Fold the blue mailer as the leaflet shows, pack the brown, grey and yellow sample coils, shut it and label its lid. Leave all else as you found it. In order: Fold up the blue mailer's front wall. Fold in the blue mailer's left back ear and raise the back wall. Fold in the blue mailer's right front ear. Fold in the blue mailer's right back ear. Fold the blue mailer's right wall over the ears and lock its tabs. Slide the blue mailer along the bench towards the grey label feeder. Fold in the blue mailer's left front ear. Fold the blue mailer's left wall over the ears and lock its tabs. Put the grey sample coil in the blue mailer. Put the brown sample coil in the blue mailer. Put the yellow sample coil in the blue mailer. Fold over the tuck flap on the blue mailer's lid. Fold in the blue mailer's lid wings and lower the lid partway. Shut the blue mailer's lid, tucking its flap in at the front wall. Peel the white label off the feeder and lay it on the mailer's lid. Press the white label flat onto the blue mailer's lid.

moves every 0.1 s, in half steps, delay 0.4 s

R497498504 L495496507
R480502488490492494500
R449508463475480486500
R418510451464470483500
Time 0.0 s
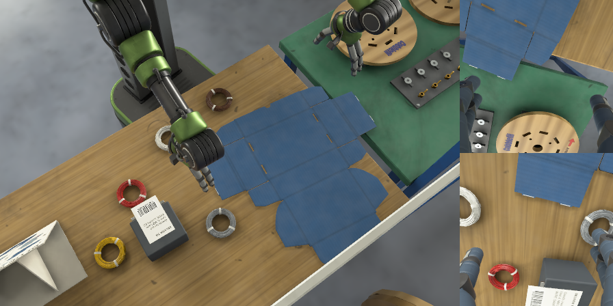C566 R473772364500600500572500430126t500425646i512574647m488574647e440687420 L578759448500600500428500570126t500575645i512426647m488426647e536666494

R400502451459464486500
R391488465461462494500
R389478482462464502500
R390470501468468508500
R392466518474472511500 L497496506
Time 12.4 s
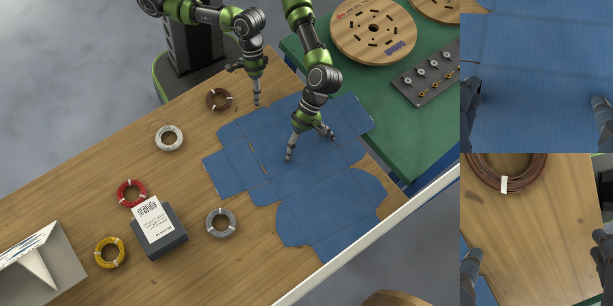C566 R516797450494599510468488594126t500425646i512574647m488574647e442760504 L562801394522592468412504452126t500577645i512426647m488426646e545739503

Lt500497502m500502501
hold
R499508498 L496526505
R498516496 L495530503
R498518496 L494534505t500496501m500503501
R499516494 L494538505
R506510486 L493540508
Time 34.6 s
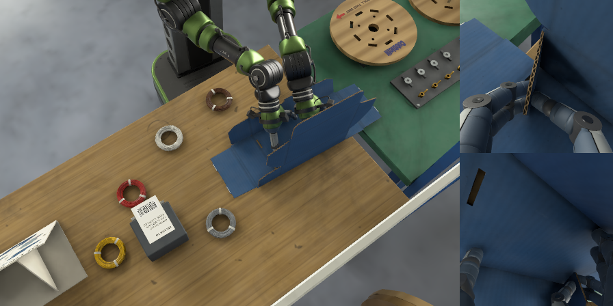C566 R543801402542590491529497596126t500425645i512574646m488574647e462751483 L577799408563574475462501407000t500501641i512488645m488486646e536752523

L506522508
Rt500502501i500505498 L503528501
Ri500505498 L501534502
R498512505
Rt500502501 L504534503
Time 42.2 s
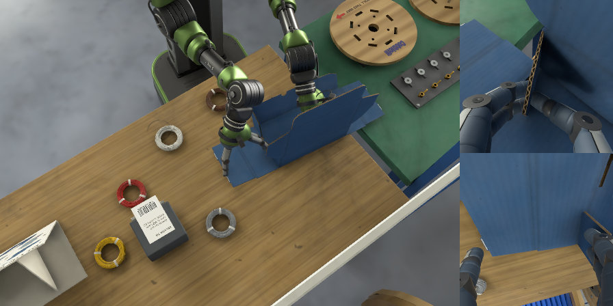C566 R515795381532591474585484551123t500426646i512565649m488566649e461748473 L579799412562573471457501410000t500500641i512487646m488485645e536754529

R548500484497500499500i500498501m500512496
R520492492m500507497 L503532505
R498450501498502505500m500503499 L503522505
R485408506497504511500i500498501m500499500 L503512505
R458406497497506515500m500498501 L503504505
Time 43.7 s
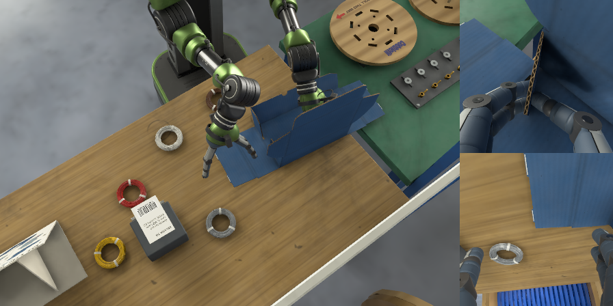C566 R497782370514593467589503545126t500426646i512574647m488574647e460746469 L579799412561574471457500410000t500501642i512488646m488486646e536755529

R482570496 L500534504501500502500
R497554499 L502534504
hold
L500534504
hold
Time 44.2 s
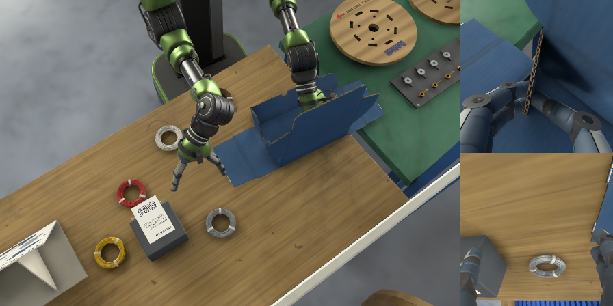C566 R478791363505593465590511543126t500426646i512574647m488574647e453747467 L579799412562573471457500410000t500501641i512488646m488486646e536755529

L500534504
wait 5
R505512502
R507520505
R507522505
R506514503
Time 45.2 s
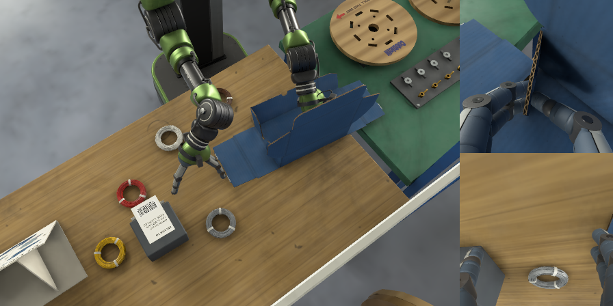C566 R478796363505593464590512543126t500426646i512574647m488574647e453747467 L579799412562573471457501410000t500500641i512487646m488486645e536754528

R512508505
R520504508
R520502508
R516502505
R511500503i500503499
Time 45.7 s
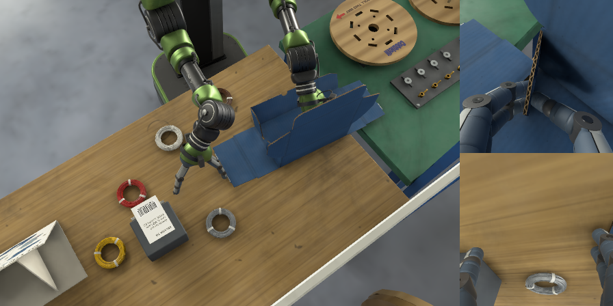C566 R479799364505593464590512542126t500426646i512574647m488574647e453748468 L579799412562573471457501410000t500500641i512487646m488486645e536754528

R507496501i500506498
R506490499i500508497
R506482499i500510497
R507474501i500511496
R507466501i500512495
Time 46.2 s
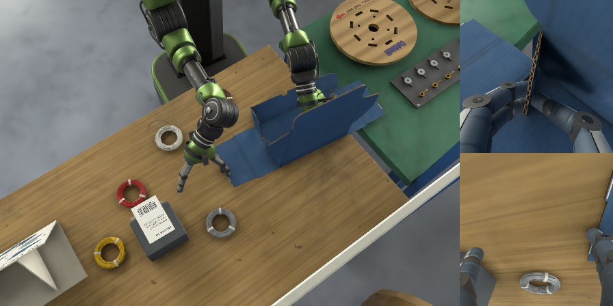C566 R482798366505593464590511543126t500426646i512568649m488574647e454748469 L579799412562573471457501410000t500500641i512487646m488486645e536754528

R511458503i500513494
R515452503i500514494
R522446507i500514494
R528442510i500515494
R535450515i500515494
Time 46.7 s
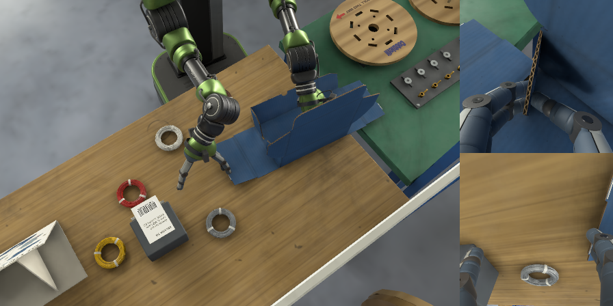C566 R482793366505593464590512543126t500426646i512569649m488574647e455748469 L579799412562573471457501410000t500500641i512487646m488486645e536754528

R542462519i500514493
R542480521
R539494518
R527504513
R513506502i500504498
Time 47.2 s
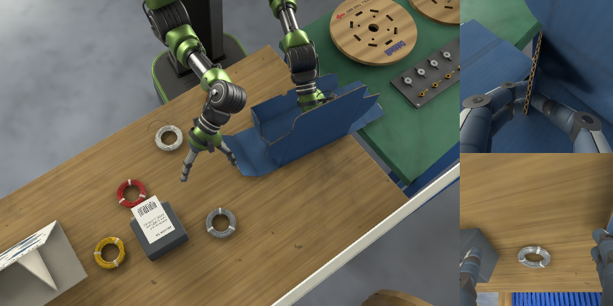C566 R488781369505593464590512543126t500426646i512576646m488574647e457747468 L579799412562573471457501410000t500500641i512487646m488486645e536754528

R480502483498488496500i500502500
R447502464495472494500i500500501
R432522457491454491500i500499501
R437546458486438487500i500496502
R461566469484426483500i500494503
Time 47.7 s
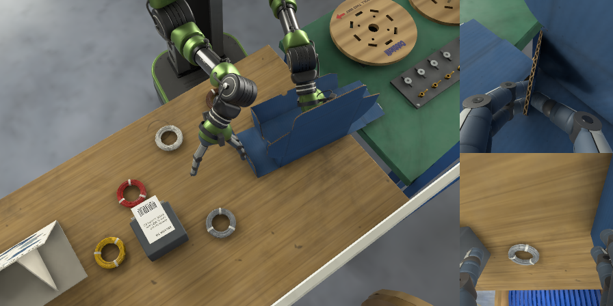C566 R492780371505593464590511543126t500426646i512581643m488574647e459746469 L579799412562573471457500410000t500500641i512487646m488486645e536754528

R484572482482420482500i500494503
R503566494482428482500
R514554502484442486500
R514534504491466491500i500499500
hold
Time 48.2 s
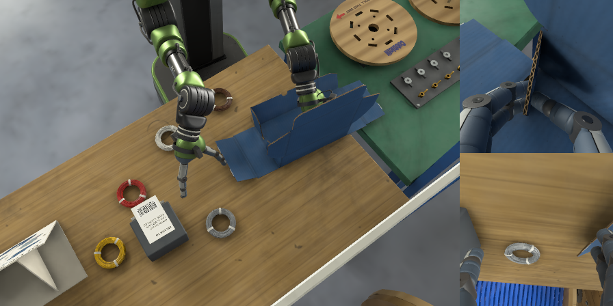C566 R481790363533588466559509580126t500426646i512576646m488574647e445753476 L579799412562573471457501410000t500500641i512487646m488486645e536754528

R504506500499496498500
hold
hold
R527504513t500504500i500496500m500496500
R552504527t500511500i500488500m500488500
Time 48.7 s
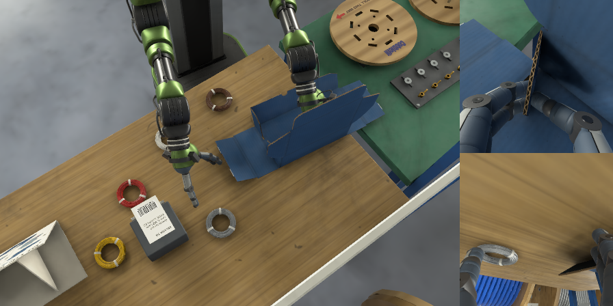C566 R483796363547583471537512592126t500426646i512574647m488574647e441755479 L579799412562573471457501410000t500500641i512487646m488486645e536754528

R565502534
R561498534t500510499i500490499m500490499
R557498531504496498500t500510499i500490499m500490499
R552496527510494497500t500510500i500489500m500489500
R545492521513492495500t500511500i500488500m500489500
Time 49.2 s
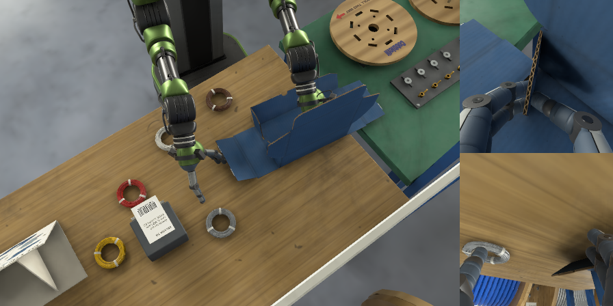C566 R490797367547583471537512592112t500435646i512564647m488563647e442755481 L579799412562573471457501410000t500500641i512487646m488486645e536754528

R536484517518494495500t500512500i500488500m500488500
R523480526526510493500t500511500i500490500m500491500
R513482543534532491500t500504500i500495500
R504500572542560489500i500499500m500500499
R498514591545582487500t500506500i500495500m500497500
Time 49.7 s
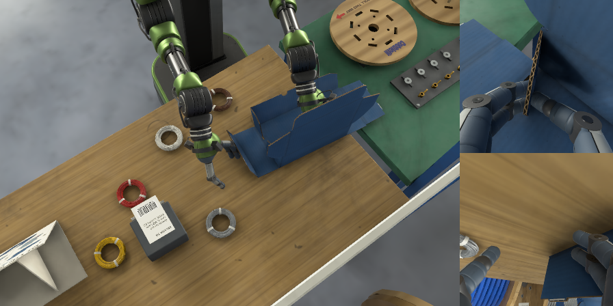C566 R500795373550584477534506594083t500449646i512549647m488548647e444755481 L579799412562573471457501410000t500500641i512487646m488486645e536754528

R506506585548598488500t500511498i500491499m500494499
R517488568547604487500t500514498i500489499m500493499
R523484565546608476500t500498500i500505500m500505500
R520496573543608466500t500493501i500512501
R514508570539592462500i500516502
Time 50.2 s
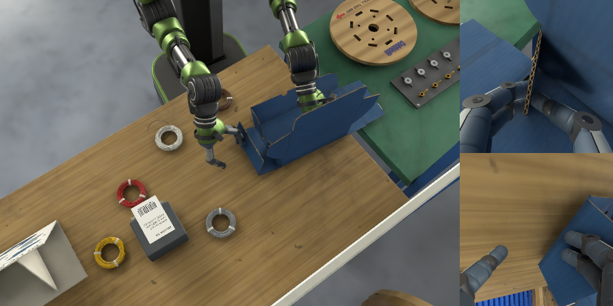C566 R502794389550585481571473566059t500460645i512536646m488536646e446756485 L579799412562573471457500410000t500500641i512487646m488486645e536754528

R512514557534572462500i500513501
R513514545531558464500i500510500
R515512542526556464500i500506500
R522506542516574471500i500503500
R528498544508594477500i500500501
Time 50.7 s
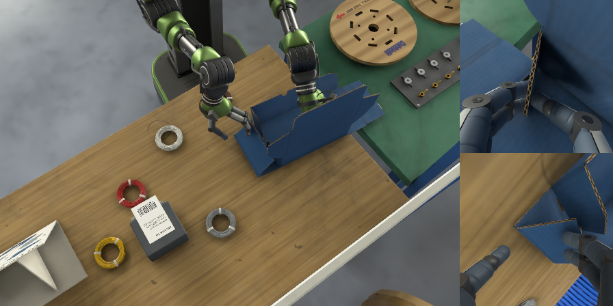C566 R505793403552580469582443490066t500459645i512542647m488541646e446757489 L579799412562573471457500410000t500500641i512487646m488486645e536754528

R536494542517602476500i500495500
R536494535529598465500i500494500
R535494527534584457500
R531496520534568457500m500499500
R525494505530538462500
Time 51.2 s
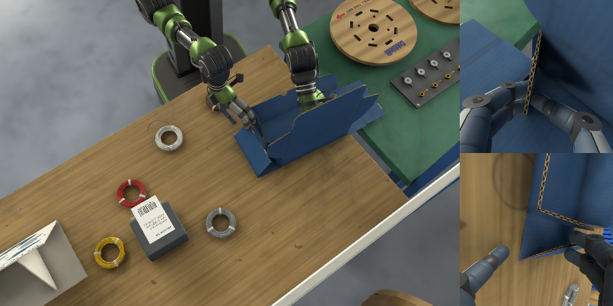C566 R509793412547573451550432447069t500458645i512547647m488541646e442759496 L579799412562573471457500410000t500500641i512487646m488486645e536754528

R520492487524508467500i500499500m500497501
R522488468515472472500
R524488460505446475500
R526490459496434480500m500498500
R526496468489438488500
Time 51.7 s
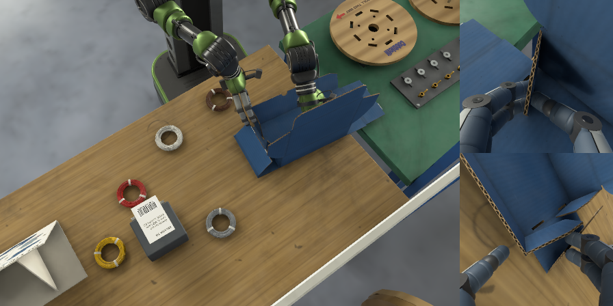C566 R517791416543573447493444417066t500458645i512542647m488542647e441759498 L579799412562573471457500410000t500500641i512487646m488486645e536754528

R524502481481460503500m500500499
R519506492474486520500
R514510502469514539500m500501500
R511510508463534551500t500502500m500501500
R508508507467538549500
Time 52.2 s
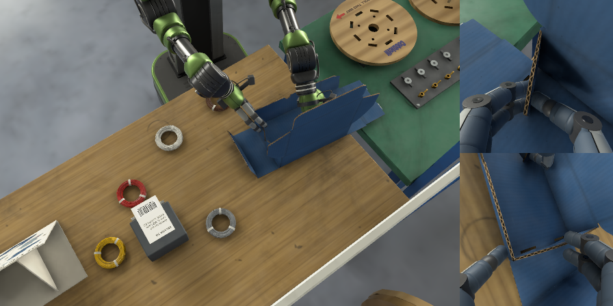C566 R522789410569565469520441422066t500457645i512541647m488540647e446757487 L579799412562573471457500410000t500500641i512487646m488486645e536754528

R503504505472528542500
R494504501478502539500
R486504496480478540500
R486504491484470538500
R493500486486478534500
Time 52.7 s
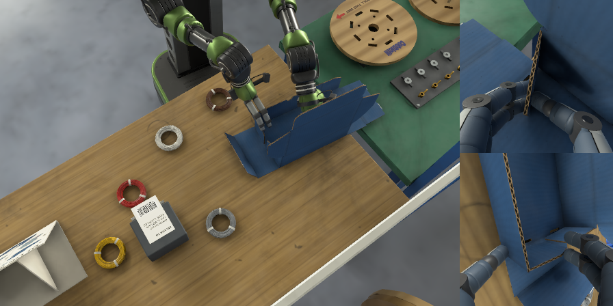C566 R524791410541573445528432432066t500458645i512541647m488541647e449757491 L579799412562573471457500410000t500500641i512487645m488486645e536754528

R503498480489492526500
R514494475491504518500t500499500
R523492474494510510500
R528490476497508508500
R528494485497492515500
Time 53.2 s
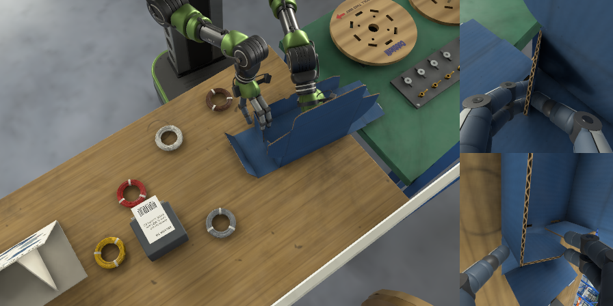C566 R521791409527573438554435447065t500459645i512541647m488541647e453756491 L579799412562573471457500410000t500500641i512487646m488486645e536754528

R526498493495476521500
R519502497496476518500
R511502499t500501500
hold
hold
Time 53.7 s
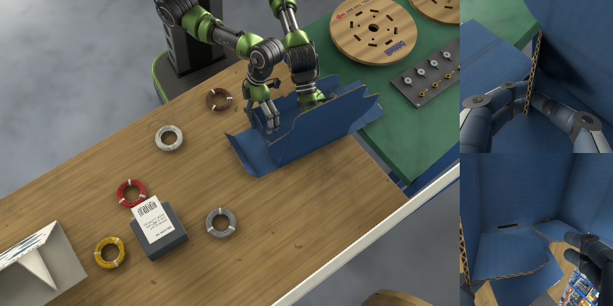C566 R526789404519573435561439450067t500457645i512541647m488541647e460753486 L579799412562573471457500410000t500500641i512487646m488486645e536754528

Rt500502500
R499500498500498500500t500505500i500496500m500496500
R489490497501488502500i500495500m500495500
R477478494502474504500t500505500i500495500m500495500
R461466486505456506500t500505500i500495500m500495500
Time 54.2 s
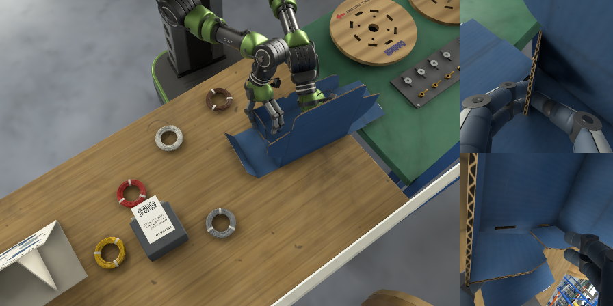C566 R527789404520573435569442456067t500457645i512541647m488541647e462752486 L579799412562573471457500410000t500500641i512487646m488486645e536754528

R450456479506442508500t500505500i500495500m500495500
R443448464507430510500t500505500i500495500m500495500
R439450453507426510500t500505500i500495500m500495500
R434460440508424511500t500505500i500494500m500495500
R431476432508426511500t500505500i500494500m500495500
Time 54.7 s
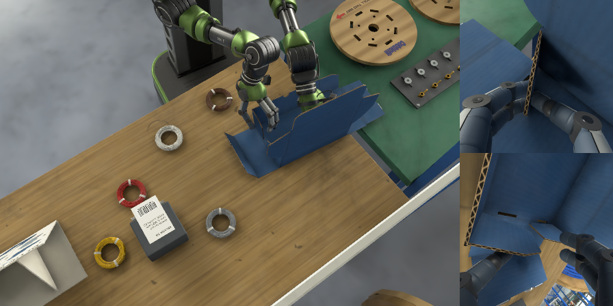C566 R522783403533576444579445473053t500465645i512535647m488534647e457754486 L579799412562573471457500410000t500500641i512487645m488486645e536754528

R426500428507430510500t500505500i500494500m500495500
R429516429506436508500t500505500i500494500m500495500
R450532447505448509500t500505500i500494500m500495500
R480538470504458507500t500505500i500494500m500495500
R505544493t500505500i500494500m500495500
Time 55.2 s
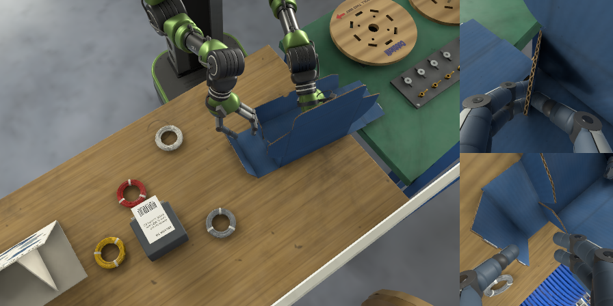C566 R509775392551581471586451514039t500471645i512527647m488528647e453753480 L579799412562573471457500410000t500500641i512487645m488486645e536754528

R518546504501488502500t500505500i500494500m500495500
R521546509t500505500i500494500m500495500
R521542509t500505500i500494500m500495500
R517534507t500505500i500494500m500495500
R514528506t500505500i500494500m500495500
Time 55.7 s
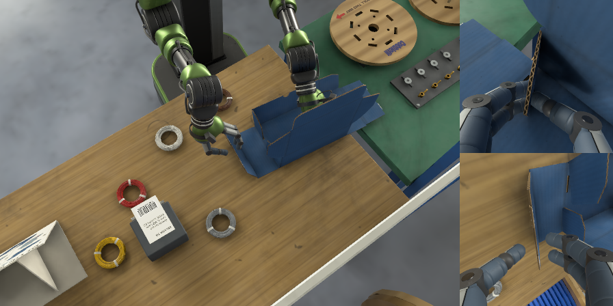C566 R501783384553584492579454541024t500479645i512519647m488521647e450750471 L579799412562573471457500410000t500500641i512487646m488486645e536754528

R508518503t500505500i500494500m500495500
R505512502t500505500i500494499m500495500
Rt500505500i500495499m500495500
Rt500505500i500499500m500495500
Rt500499500m500495500
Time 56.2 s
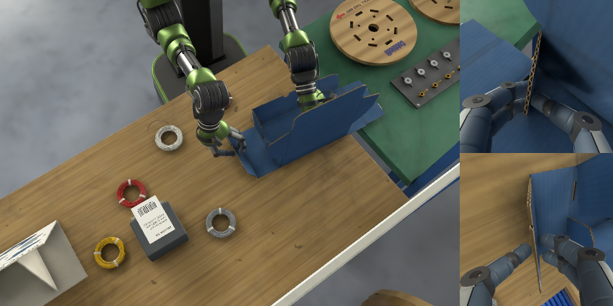C566 R505791386553584492578454542008t500486645i512510647m488513647e451751473 L579799412562573471457500410000t500500641i512487646m488486645e536754528

Rt500504498i500495498m500497499
Rt500511494i500489495m500493496
Rt500518491i500485493m500489494
Rt500519490i500485492m500488493
R502500499t500518491m500488494
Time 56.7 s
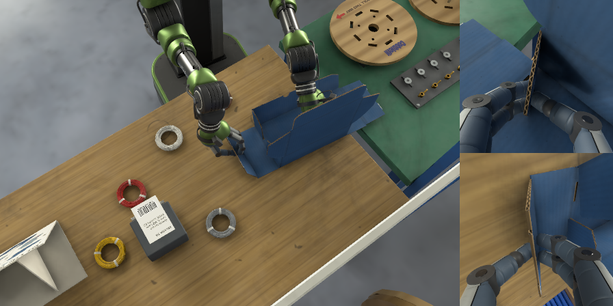C566 R505792386553584492578454542001t500490646i512507647m488507647e451751473 L579799412562573471457500410000t500500641i512487646m488486645e536754528

R503492501499502503500t500517491i500485492
R506482503497502504500
R513470507493500513500
R521460509489500522500
R530450514485500528500
